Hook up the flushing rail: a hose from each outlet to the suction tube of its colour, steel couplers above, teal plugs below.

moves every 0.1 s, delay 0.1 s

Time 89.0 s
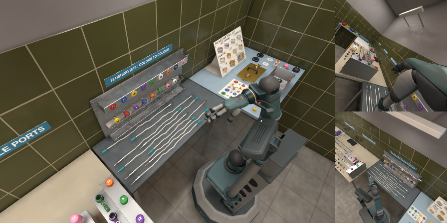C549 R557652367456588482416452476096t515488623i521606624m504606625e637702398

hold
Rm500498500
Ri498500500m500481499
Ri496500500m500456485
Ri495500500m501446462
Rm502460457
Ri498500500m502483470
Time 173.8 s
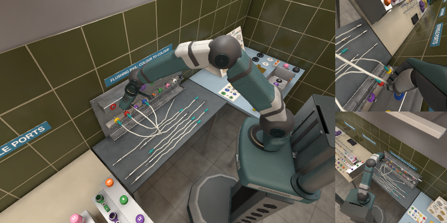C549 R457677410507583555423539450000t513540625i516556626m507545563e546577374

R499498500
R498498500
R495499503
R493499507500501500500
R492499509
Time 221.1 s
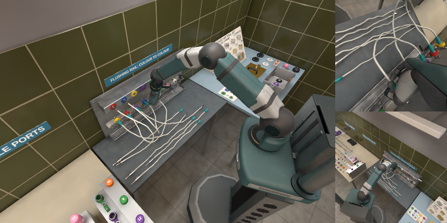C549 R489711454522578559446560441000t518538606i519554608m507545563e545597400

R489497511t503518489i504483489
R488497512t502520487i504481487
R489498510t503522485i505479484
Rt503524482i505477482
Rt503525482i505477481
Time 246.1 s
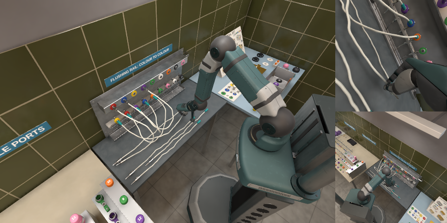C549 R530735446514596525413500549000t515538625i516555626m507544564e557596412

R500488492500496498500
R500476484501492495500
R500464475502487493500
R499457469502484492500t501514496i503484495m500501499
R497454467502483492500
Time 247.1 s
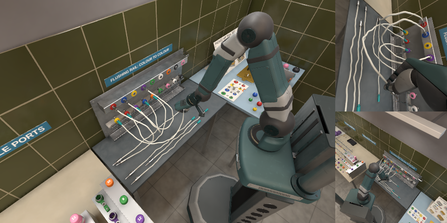C549 R526700421519590539402518506000t515539625i516555627m507546563e568565384

R475462470501481493500
R470464473501481493500i505474489
R463469477501482493500
R457474481500482492500
R451482489501482491500
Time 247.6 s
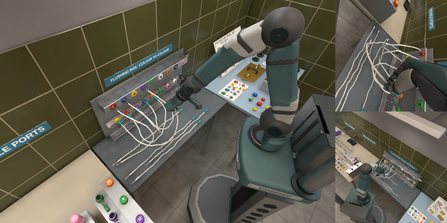C549 R511681408516587548408531474000t515539625i516555627m507546563e577557369

R447489497501483491500t502522492i505476490
R445495506501484490500t502524491i505474489
R447499514501484489500t502524490
R451503520501484489500
R456504524501485490500
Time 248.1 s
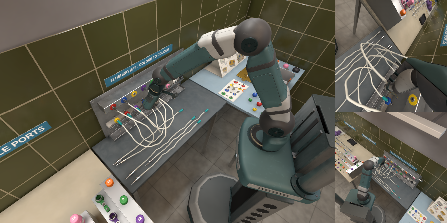C549 R484677411516583554428547449000t515539625i516555627m507546563e562565372

R467502523500490492500
R478500519500494495500
R489499511
hold
Rt502521492i504477491
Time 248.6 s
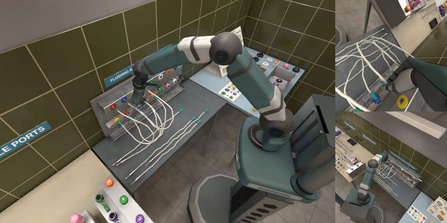C549 R471678420518581556441555440000t515539625i516555627m507546563e548577379

Rt501514495i503483494
Rt501512496i503485495
Ri502485495
hold
hold
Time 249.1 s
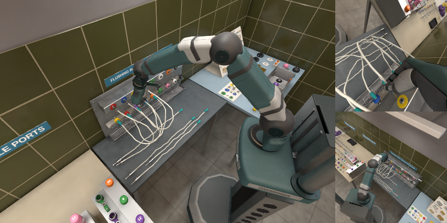C549 R471678420517581557441554441000t516538625i516555627m507546563e548577379

hold
R498499501501498501500
R497498501502496502500
R497498501502496502500
R497498501502496502500
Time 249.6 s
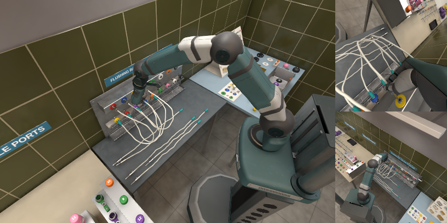C549 R470677420514580559442554440000t515538625i516555626m507546563e548577378

R497499502
R497500503
R496500504
R496500504500501500500
hold
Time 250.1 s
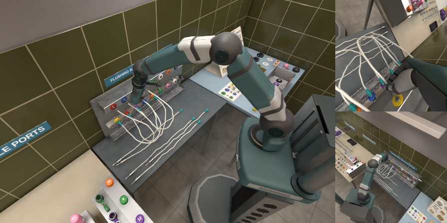C549 R468677422511579560443555439000t515538625i516555626m507546563e548577379

hold
hold
R496500504
R492500508
R491500509500501500500
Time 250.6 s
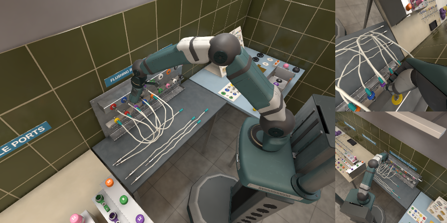C549 R467677423512579560442554439000t515538625i516555626m507546563e547578379

R491499510t501514495i503484494
R490499511t501516494i503482493
R490500511500501501500t501518493i503480492
R488500513t501520492i504478491
R486500514t501522492i504476490
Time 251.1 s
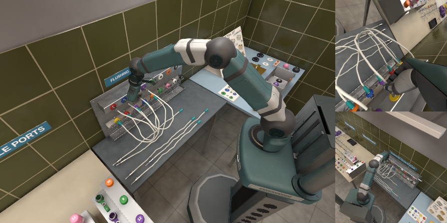C549 R464677426513579559441555440000t518538625i519555627m507546563e544582381

R488500512t499524490i502474488
hold
R494500508
hold
R494500507
R496500505
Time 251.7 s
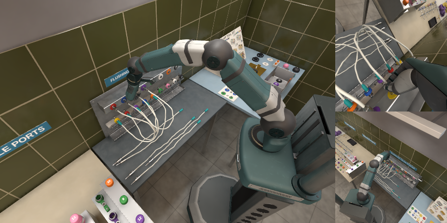C549 R463677427514579559441555440000t517538625i517555626m507546563e543585382

R499500502
R501500500
R503500498
R503500498500499500500
R502500498t501521492i504477490
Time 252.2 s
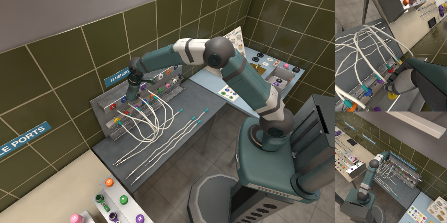C549 R463677427512579560441554440000t516538625i516555626m507546563e544583382

Rt501523491i505475489
Rt501524491i505474489
hold
Rt501517494i504481493m500499503
Rt500503497i501496497m500499506
Rt497494499i497506499m500499509
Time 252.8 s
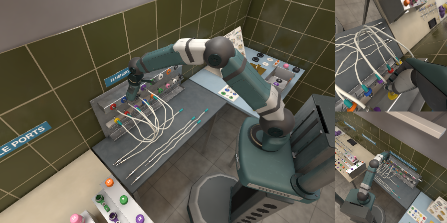C549 R463677427512579560441554440000t518538625i520555627m507545563e545582381

Rt495493499i492509498m500500506
Rt498493500i496508499m500500505
Rt499497500i497504500m500499503
R500501501t500499500i499501500m500500502
R501499500i500499500m500500501
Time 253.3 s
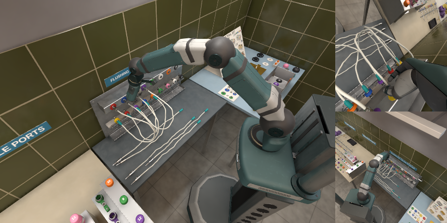C549 R464677426512579560442554440008t515531624i515563625m507544573e545582381

R500493495500499500500
R500486491
R500477494
R500471500
R500472506500501500500
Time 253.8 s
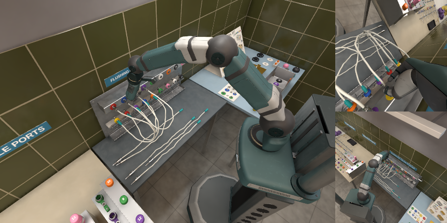C549 R464671424512579560442554439008t515531624i515563625m507544574e546579380

R500478508
R500487506
hold
hold
hold
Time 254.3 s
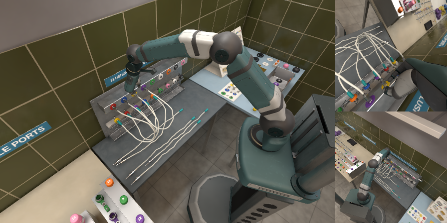C549 R464662426512579560442554440008t515531624i515562625m507544574e548578380

Rt500499501i499502501
Rt500490502i499513502
Rt500475503i499528502
Rt500465499i499536498
Rt501468496i501529496
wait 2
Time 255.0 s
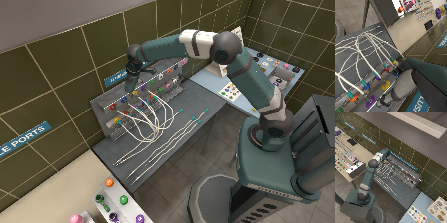C549 R464662426512579560442554440060t515497625i514600625m507544574e548578380

hold
hold
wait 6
R513502504500504502500t500506501i500496501
R527506507500508504500t500516501i500487501
R540509510500512506500t500516499i500488501
